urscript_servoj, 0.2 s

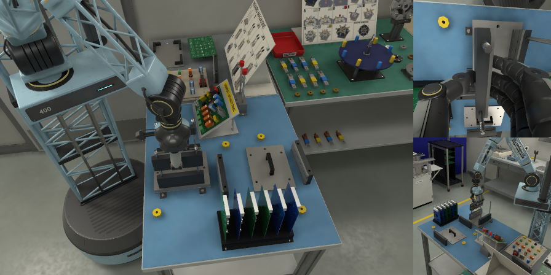R joints 1 32 31 124 -22 34 -108, 513 238 175, -9 3 -100, -89 44 10, 17, tips 0 -21 176, 30 19 178, 0 20 178, -30 20 178. Torso joints 630. Base. Camera 1076 29 928, -58 33 -75, 53 85 -4
servoj([0.0120, 0.5638, 0.5466, 2.1569, -0.3832, 0.5938, -1.8796])
rq_move(227)
set_thumb([0.000, -0.021, 0.176])
set_index([0.030, 0.019, 0.178])
set_middle([0.000, 0.020, 0.178])
set_ring([-0.030, 0.020, 0.178])
set_torso([0.630])
set_base([0.000, 0.000, 0.0000])

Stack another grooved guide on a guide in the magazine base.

servoj([-0.0233, 0.6084, 0.5055, 2.1631, -0.4250, 0.5370, -1.8453])
rq_move(251)
set_thumb([0.000, 0.003, 0.165])
set_index([0.030, 0.005, 0.173])
set_middle([0.000, 0.007, 0.174])
set_ring([-0.030, 0.008, 0.173])
set_base([0.000, 0.000, -0.0002])
